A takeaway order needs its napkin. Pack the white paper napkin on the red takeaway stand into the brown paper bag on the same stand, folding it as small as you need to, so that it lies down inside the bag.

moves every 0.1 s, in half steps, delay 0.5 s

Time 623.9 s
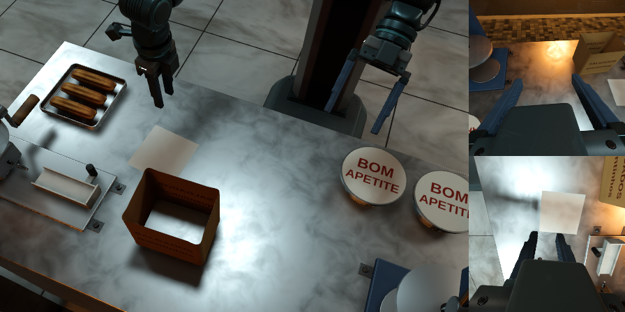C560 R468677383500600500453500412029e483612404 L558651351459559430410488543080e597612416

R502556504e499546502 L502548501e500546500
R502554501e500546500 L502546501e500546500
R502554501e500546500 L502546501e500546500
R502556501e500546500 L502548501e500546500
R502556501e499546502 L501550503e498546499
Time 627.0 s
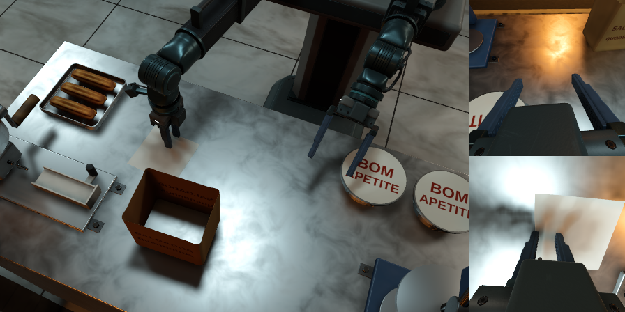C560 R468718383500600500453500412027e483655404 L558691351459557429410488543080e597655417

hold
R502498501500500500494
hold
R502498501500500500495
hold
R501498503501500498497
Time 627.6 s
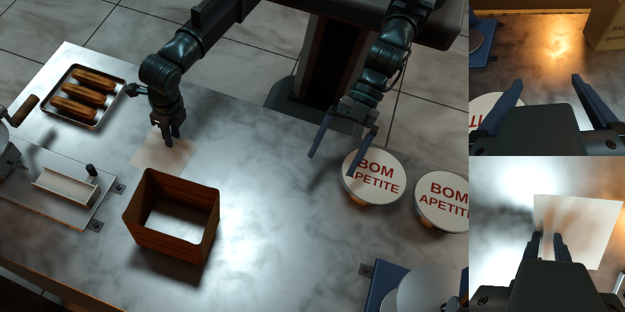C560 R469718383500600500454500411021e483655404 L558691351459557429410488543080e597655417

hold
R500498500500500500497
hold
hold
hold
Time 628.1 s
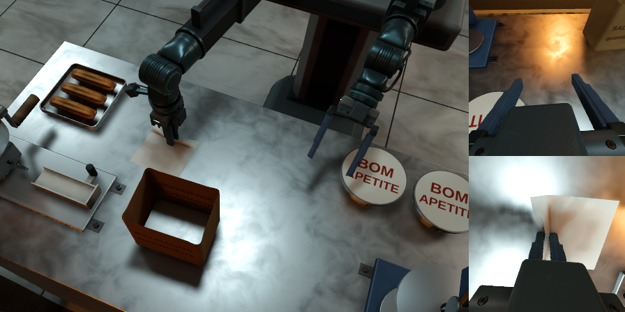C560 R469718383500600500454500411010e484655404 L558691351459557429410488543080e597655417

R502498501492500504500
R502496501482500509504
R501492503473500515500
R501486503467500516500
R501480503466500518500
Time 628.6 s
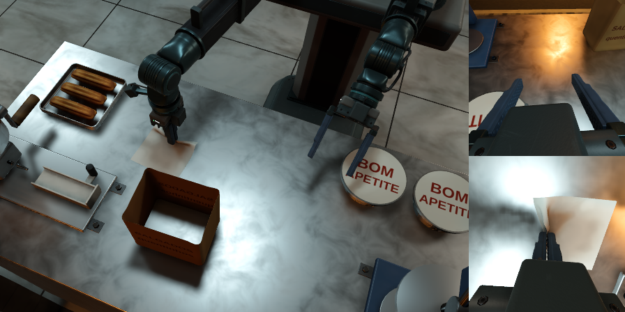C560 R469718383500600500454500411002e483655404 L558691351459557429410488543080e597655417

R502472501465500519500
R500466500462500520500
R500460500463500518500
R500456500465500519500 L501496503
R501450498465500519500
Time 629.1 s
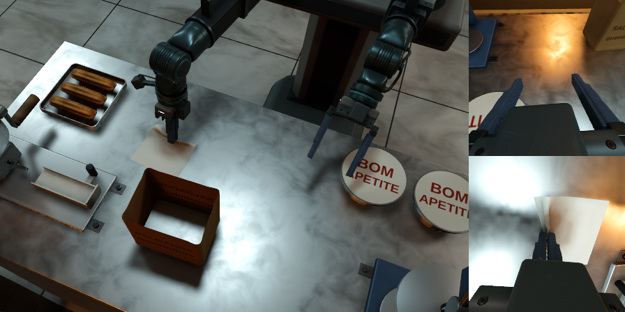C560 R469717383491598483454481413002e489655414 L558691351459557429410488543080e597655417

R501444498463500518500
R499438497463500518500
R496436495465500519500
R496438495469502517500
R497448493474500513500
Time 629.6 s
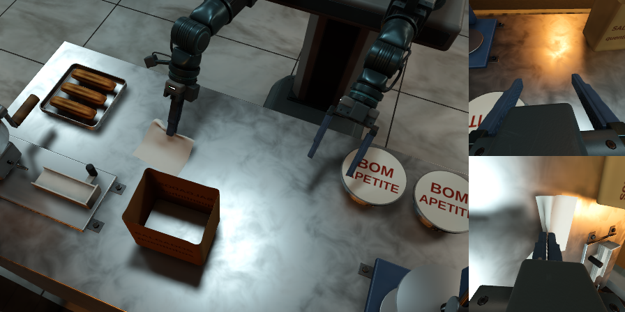C560 R468708383475585454461447425002e499655432 L558691351459557429410488543080e597655417

R496458492480500511500
R494478491
R495498489500500500500
R494520488511500495500
R493532485518500491500
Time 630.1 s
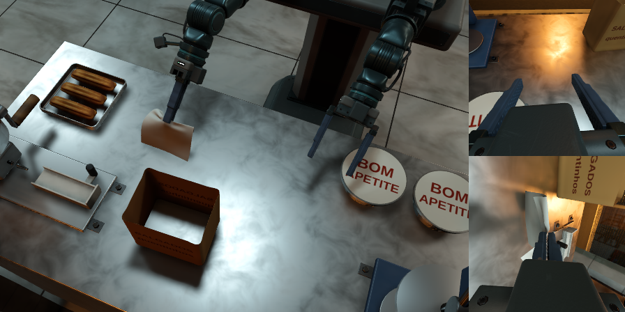C560 R468694382462562431471421445002e506655445 L558691351459557429410488543080e597655417

R489536478520500489500
R484532467517500490500
R480524459513500492500
R477516455511500495500
R478514458509500497500
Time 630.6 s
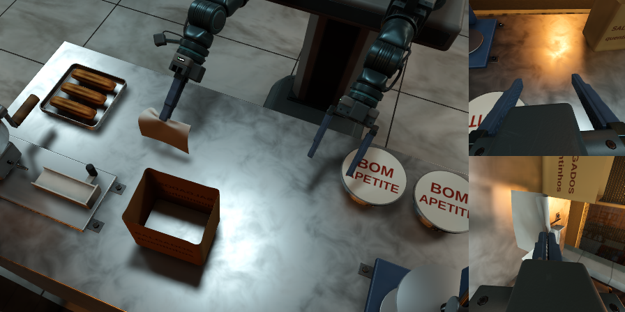C560 R466690379461557428474418450002e506655444 L558691351459557429410488543080e597655417

R480512462508500496500
R485516473512500494500
R493524485516500491500
R500532500522500489500
R508536513526500487500
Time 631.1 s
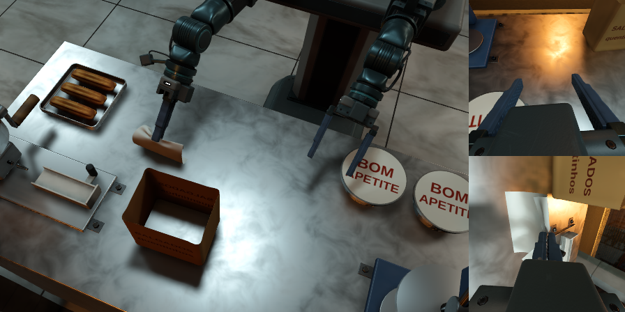C560 R461698370466569436468428439002e498655430 L558691351459557429410488543080e597655417

R513536524527500485500
R517534531529500483500
R516532533530500484500
R514526529530500484500
R511520522525500488500
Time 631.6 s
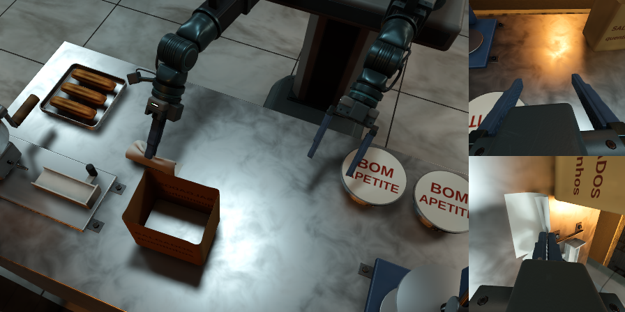C560 R458705363471579446463439430002e491655418 L558691351459557429410488543080e597655417

R510512517518500491500
R508504510509500494500
R502500504504500498500
hold
R502498501500500500500
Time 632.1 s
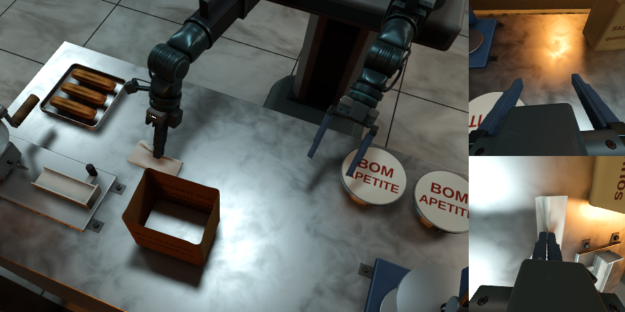C560 R461714370483594469456465417002e487655410 L558691351459557429410488543080e597655417

hold
R502496501
R502490501 L502492501
R501482503e499486502 L502482501e500486500
R501472503e500476500 L502472504e502476501
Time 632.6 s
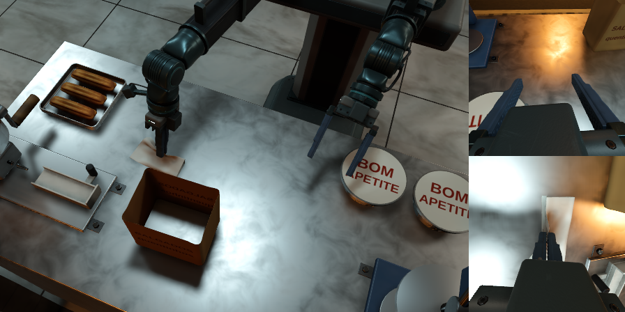C560 R462716372488597478455474414002e485655407 L558691351459557429410488543080e597655417

R502462501e500466500 L502462504e502466501
R502454501e500458500 L502454501e500458500
R502446501e501456503 L502446501e502456501
R501440503e503454507 L502440501e502454504
R501438503e503454507 L501438503e503454507
R502440501e502454504 L501444503501500498500e501454503
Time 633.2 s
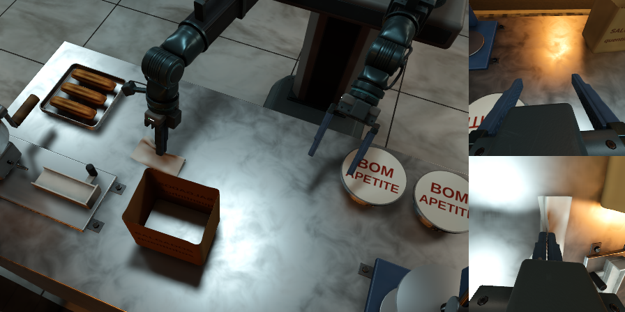C560 R463713372488597477455474415002e485652407 L558688351459557429410488543080e597652417

R502440501e502454501 L501444503e502454501
R502440501e502454501 L502446501e502454501
R501442503e499454502 L502448501e500454500
R502438501e501454503 L502444501e502454501
R502438501e501454503 L501444503e502454501
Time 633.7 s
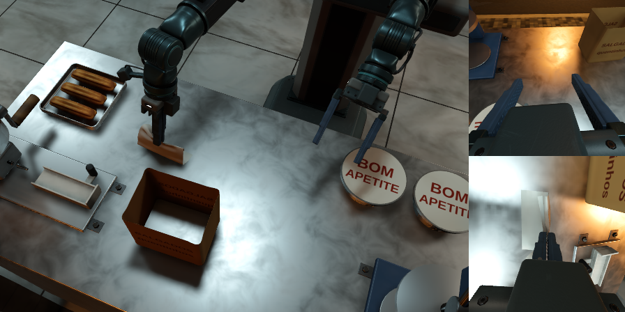C560 R463701372487596476455473415002e485640408 L558675351458556428410488543080e597640418

R502438501e501454503 L502444504e502454501
R501440503e499454502 L503446502e502454501
R501440503e499454502 L502446501e502454501
R502440501e500454500 L502446501e500454500
R502442501e500454500 L501448503e500454500
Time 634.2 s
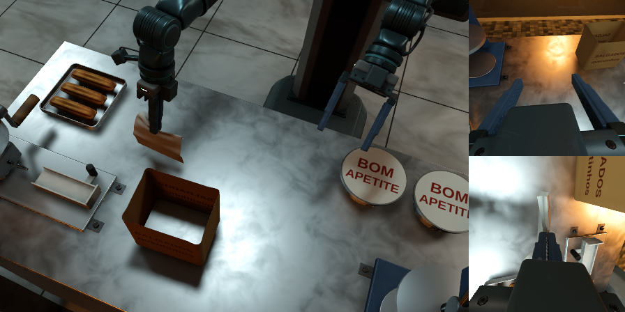C560 R462688372487596476455473415002e485628408 L558663351458556428410488543080e597628418

R502440501e502454501 L501446503e502454501
R502440504e501454503 L501444503e502454501
R502440504e501454503 L503446502e502454501
R502440501e501454503 L503446502e502454501
R502442501e500454500 L502448501e500454500
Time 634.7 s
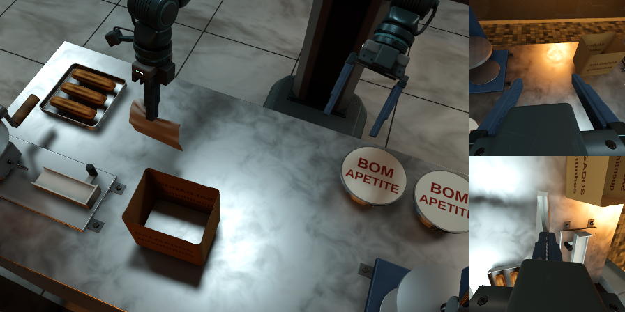C560 R462676372487596476455473415002e485615408 L558650351458556428410488543080e597615418

R502440501e500454500 L501446503e500454500
R501444503e500454500 L501448503e500454500
R501450503e498454496 L502454504e499454497
R501460503e498462496 L502464501e498462496
R502474501e499476497 L502476501e499476497
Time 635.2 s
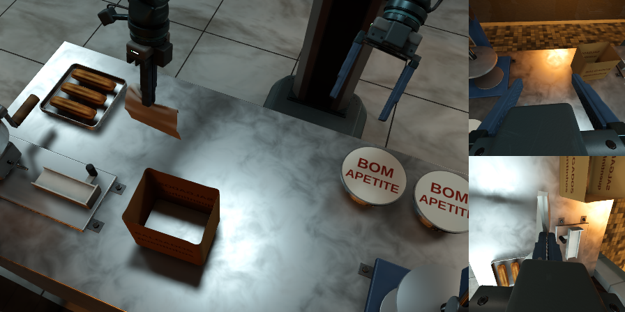C560 R463663372487596476455473415002e485603408 L558638351458556428410488543080e597603418

R503488502
hold
hold
hold
hold
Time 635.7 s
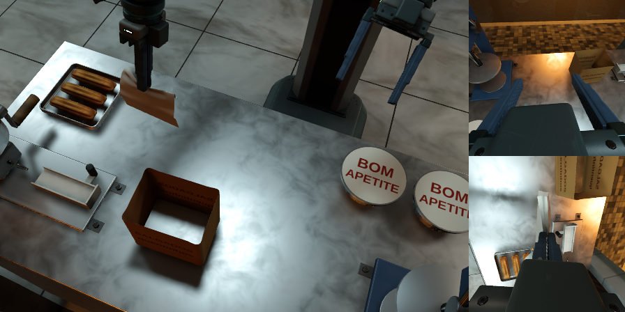C560 R462651372488597477455474415002e485591407 L558626351459557429410489543080e597591417

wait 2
R506498485503498499507
R511498466506496499500
R519500440509494497500
R525502422512494496500
R525502411515492496500
R528502407515490496500
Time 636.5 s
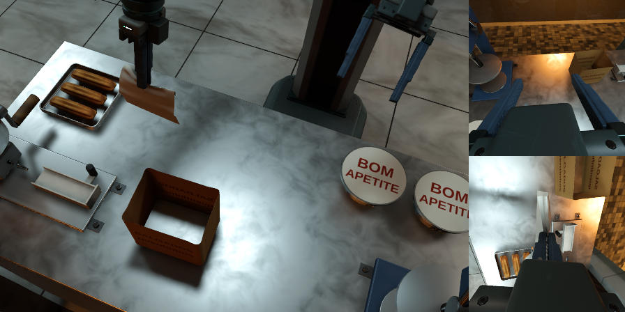C560 R463650372488597477455474414002e485590407 L558626351459557429410489543080e597590417

R529500406513490495500
R529498408513492495500
R528498410513492495500
R526496416512492496500
R521496434509494497500
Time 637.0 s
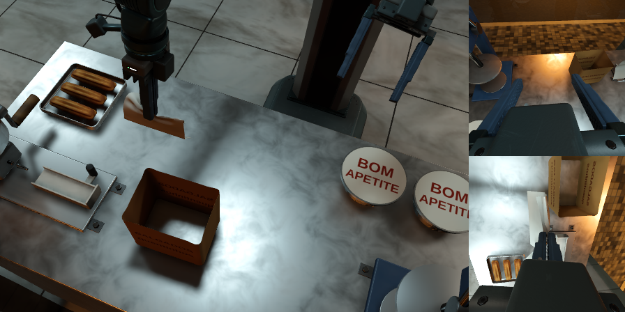C560 R468652353492599487460485410002e486590386 L558626351459557429410489543080e597590417

R515496454505496496500
R508494478502496497500
R503494495
R502494501500500500500
hold
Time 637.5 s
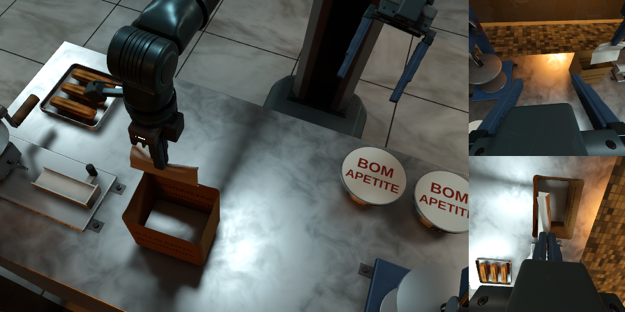C560 R474653329496600499467498406002e488590355 L558626351459557429410489543080e597590417

hold
hold
hold
hold
hold
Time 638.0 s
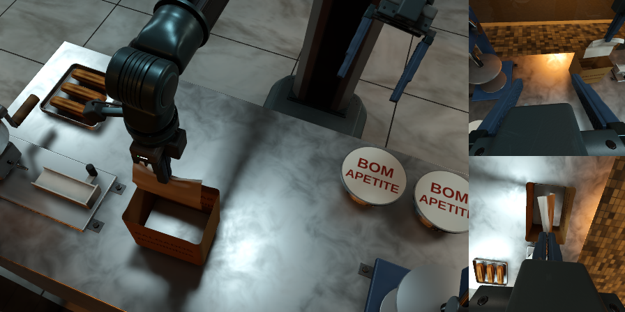C560 R476653324498600501468500405002e488590347 L558626351459557429410489543080e597590417

hold
R501496503
R501502503 L501502503
R501512503e501516498 L501512503e501516498
R502524501e501528498 L502524501e501528498
R502532501e501536498 L502534501e501536498
R502540501e501542498 L502542501e499542497
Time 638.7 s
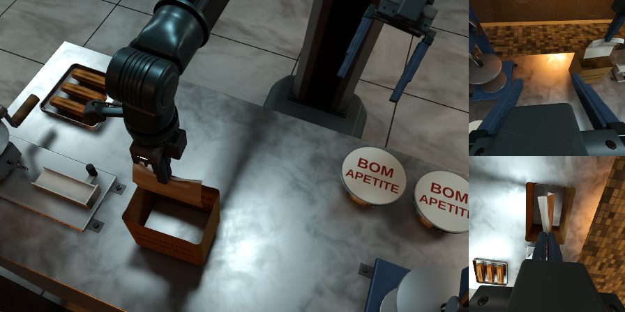C560 R476653324498600501468500405002e488590347 L558626351459557429410489543080e597590417

R501548503e500544500 L501550503e498544496
R501554503e500546500 L501554503e498546496
R501554503e500546500 L501552503e498546496
R502554501e501546498 L501550503e499546497
R502554501e501546498 L501548503e499546497
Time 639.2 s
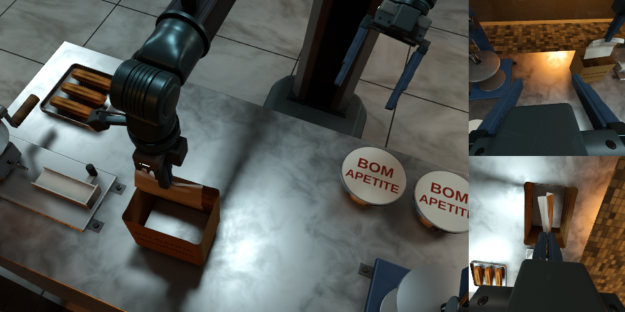C560 R476659324498600501468500405002e488595347 L558632351459557429410489543080e597595417

R502556501e501546498 L502550501e499546497
R501556503e500546500 L502548501e499546497
R501554503e500546500 L502548501e501546498
R501554503e500546500 L502548504e500546500
R502554501e501546498 L501548503e500546500
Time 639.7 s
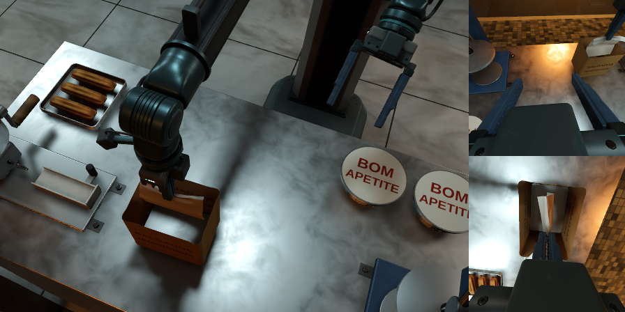C560 R476671324498600501468500405002e488607347 L558645351459559430410489543080e596607417

R502554501e501546498 L501548503e499546497
R502556501e501546498 L502550501e499546497
R501554503e500546500 L502548501e499546497
R501556503e500546500 L501548503e499546497
R501556503e500546500 L501548503e499546497
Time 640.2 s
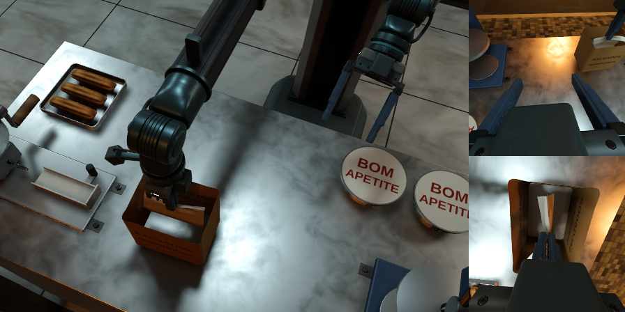C560 R476684325498600501468500405002e488620347 L558658351459559430410489543080e597620417

R502554501e501546498 L501548503e499546497
R502554501e501546498 L502548501e499546497
R502554501e501546498 L502548501e499546497
R501554503e500546500 L502548501e499546497
R501550503e500546500 L501542503e500546500
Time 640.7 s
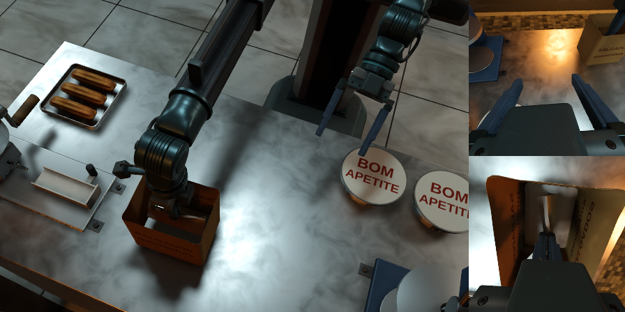C560 R476696325498600501468500405002e488632347 L558670351459559430410489543080e597632417

R502540501e501544498 L501534503e502544504
R502528501e501532498 L501524503e502532501
R502512501e499516497 L502512501e500516500
hold
hold
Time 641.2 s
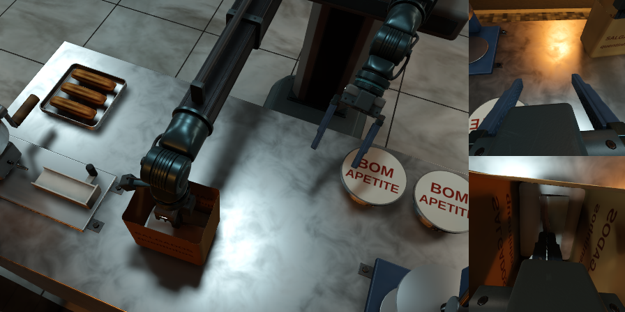C560 R476709325498600501468500405002e488645347 L558683351459558430410489543080e597645417

R499496502
R499500502 L501500503
R501506503 L501506503
R502508501 L501508503
hold
hold
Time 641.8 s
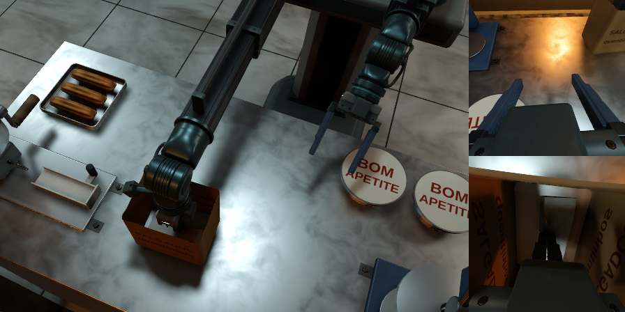C560 R476714325498600501468500405002e488651347 L558687351459557429410489543080e597651417

hold
L500498500
hold
hold
hold
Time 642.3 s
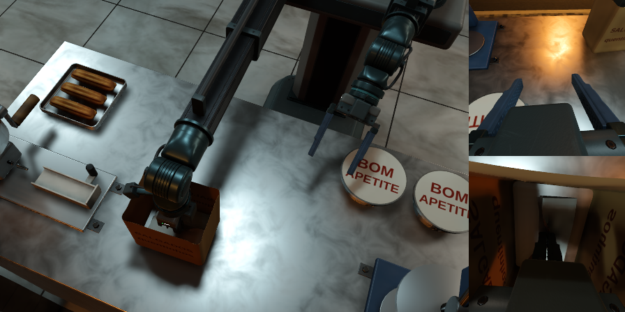C560 R476716325498600501468500405002e488653347 L558689351459557429410489543080e597653417

hold
hold
hold
hold
hold
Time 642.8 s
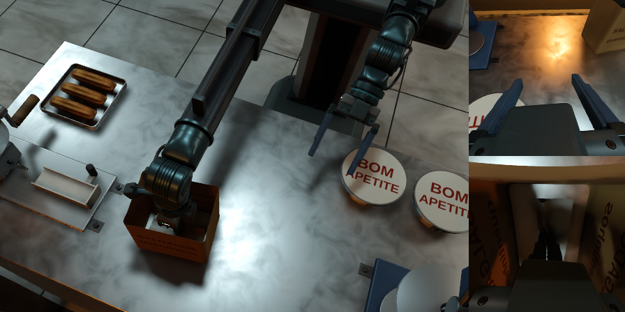C560 R476716325498600501468500405002e488653347 L558689351459557429410489543080e597653417

R500496500500500500520
hold
hold
hold
hold
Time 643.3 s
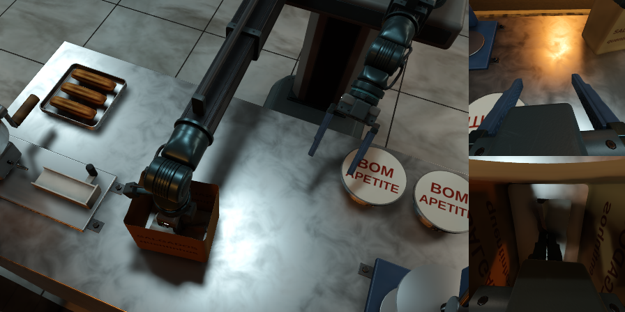C560 R476716325498600501468500405002e488653347 L558689351459557429410489543080e597653417

hold
hold
hold
hold
hold
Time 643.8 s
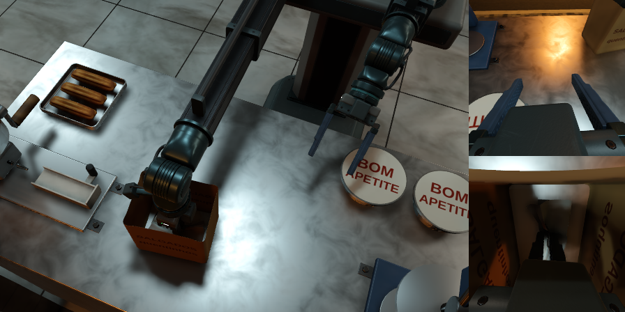C560 R476716325498600501468500405016e488653347 L558689351459557429410489543080e597653417

hold
R502490501 L501490503
R502480501e502484501 L501480503e501484498
R502468501e502472501 L502468501e501472498
R501456503e502462501 L502458501e501462498
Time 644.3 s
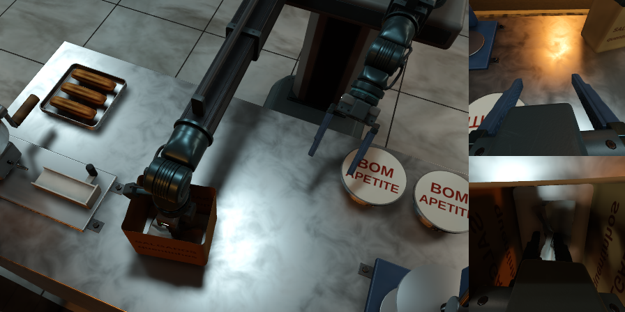C560 R476716325498600501468500405022e488653347 L558689351459557429410489543080e597653417

R501446503e502456501 L502448501e500456500
R501438503e502454501 L501440503e502454504
R502436501e503454499 L501438503e502454504
R502436501e503454499 L501440503e502454501
R502438501e500454500 L502446501e500454500
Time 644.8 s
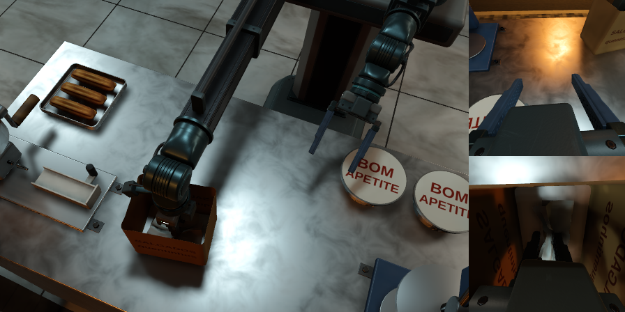C560 R476713324498600501468500405022e488650347 L558686351459557429410489543080e597650417

R501438503e500454500 L502448501e499454497
R501436503e500454500 L502444501e500454500
R501438503e500454500 L501444503e500454500
R502438501e500454500 L501448503e500454500
R500438500e500454500 L501446503e500454500
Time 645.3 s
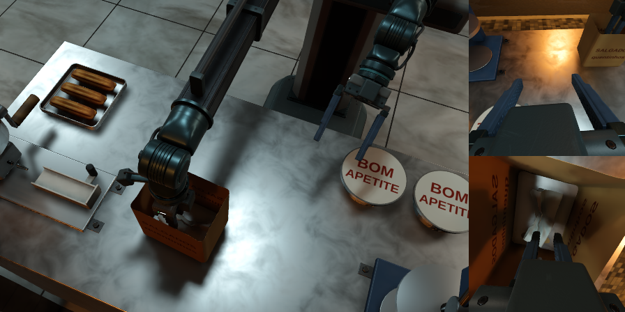C560 R476701325498600501468500405022e488638347 L558673351458555428411488543080e597638418

R500438500e501454498 L502444501e500454500
R501438503e500454500 L502446501e500454500
R501438503e502454501 L501446503e501454498
R502436501e502454501 L501446503e500454500
R502438501e500454500 L501446503e500454500
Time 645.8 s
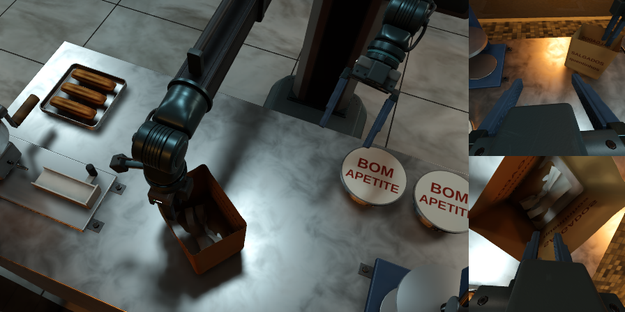C560 R476688325498600501468500405022e488625347 L558660351458556428410488543080e597625418

R502444501e502454501 L502452501e499454497
R501454503e500458500 L502462501e497458493
R501470503e500474500 L502474501e498474496
hold
hold
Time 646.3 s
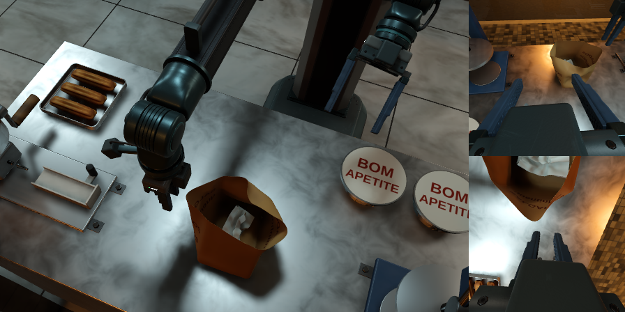C560 R476676325498600501468500405022e488613347 L558648351458556428410488543080e597613418

hold
hold
L501496503
hold
hold
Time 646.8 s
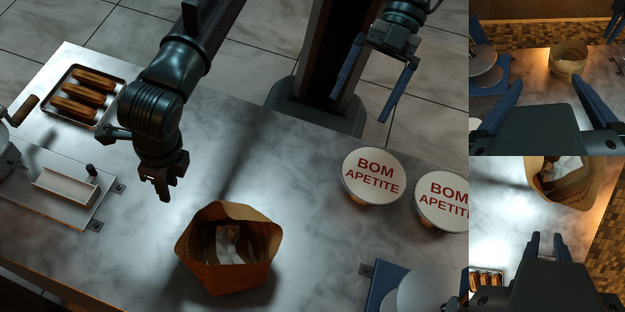C560 R476667325498600501468500405022e488604347 L558640351459557429410489543080e597604417

hold
hold
hold
hold
hold
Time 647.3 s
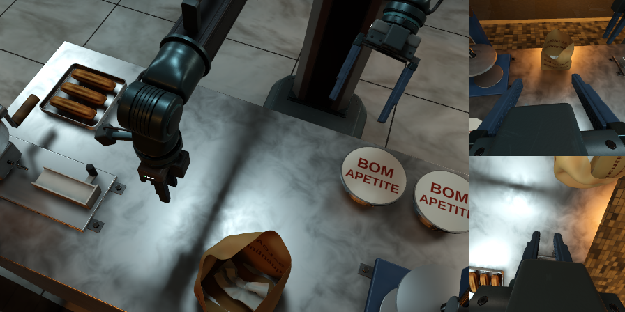C560 R476667325498600501468500405022e488604347 L558640351459557429410489543080e597604417

hold
hold
hold
hold
hold
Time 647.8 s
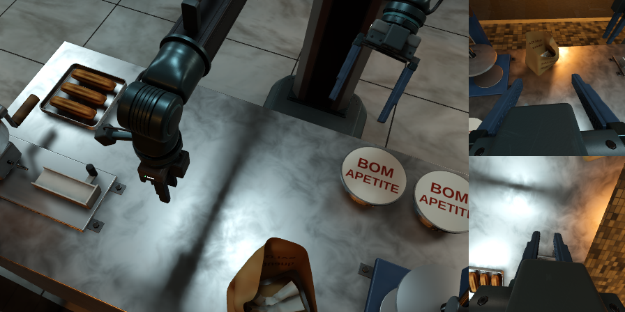C560 R476667325498600501468500405022e488604347 L558640351459557429410489543080e597604417

hold
hold
hold
hold
hold
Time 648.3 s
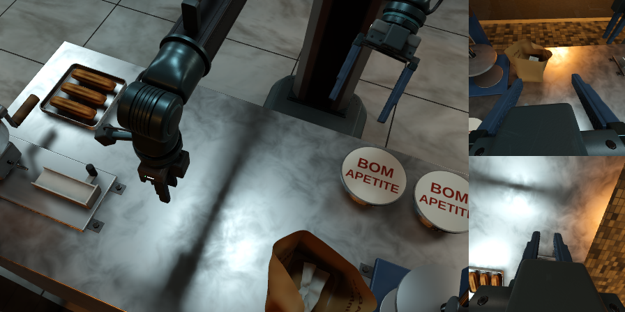C560 R476667325498600501468500405022e488604347 L558640351459557429410489543080e597604417

hold
hold
hold
hold
hold
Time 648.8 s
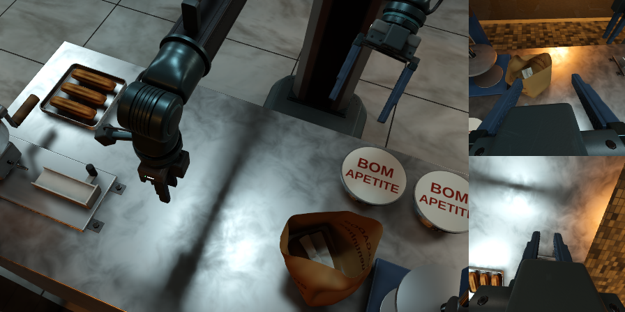C560 R476667325498600501468500405022e488604347 L558640351459557429410489543080e597604417

hold
hold
hold
hold
hold
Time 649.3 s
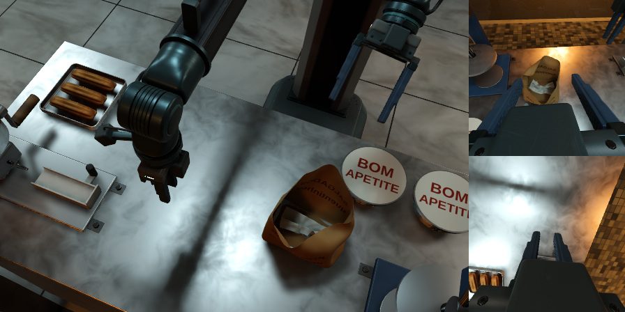C560 R476667325498600501468500405022e488604347 L558640351459557429410489543080e597604417

hold
hold
hold
hold
hold
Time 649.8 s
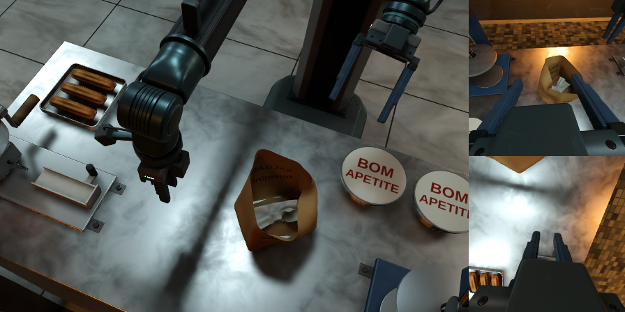C560 R476667325498600501468500405022e488604347 L558640351459557429410489543080e597604417

hold
hold
hold
hold
hold
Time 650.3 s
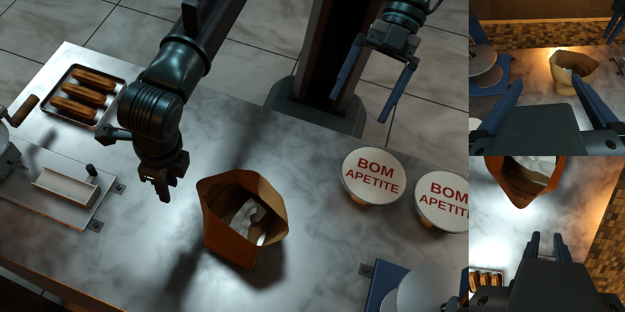C560 R476667325498600501468500405022e488604347 L558640351459557429410489543080e597604417

hold
hold
hold
hold
hold
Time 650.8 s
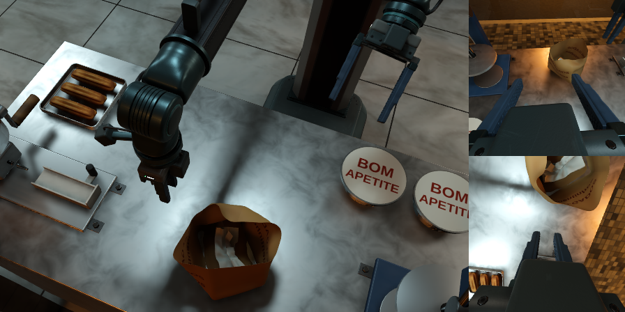C560 R476667325498600501468500405022e488604347 L558640351459557429410489543080e597604417

hold
hold
hold
hold
hold
